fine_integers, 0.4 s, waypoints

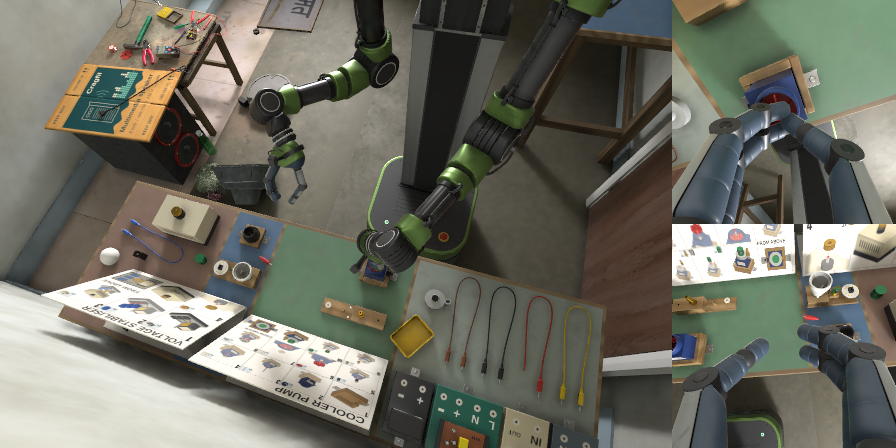R 476 -330 1027, 71 0 -71, 0 -100 0, 28, tips 0 -23 146, 12 21 146, -12 22 146. L 539 -61 898, 0 0 -100, -44 -90 0, 0, tips 0 6 145, 12 -3 146, -12 -3 146. Base. Camera 840 57 1912, -34 -23 -91, -32 94 -12
47568,-33042,102718,29005,52,12038,2780,0,-2322,14572,1151,2128,14642,-1151,2206,14639,53935,-6134,89774,30593,-7083,29,0,0,598,14475,1152,-318,14609,-1151,-319,14593,0,0,0

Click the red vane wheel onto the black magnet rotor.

47620,-33049,102689,28998,59,12029,2804,0,-2361,14522,1151,2162,14652,-1151,2240,14648,53959,-6124,88178,30591,-7086,54,0,0,362,14369,1152,-125,14518,-1151,-125,14501,6,10,1
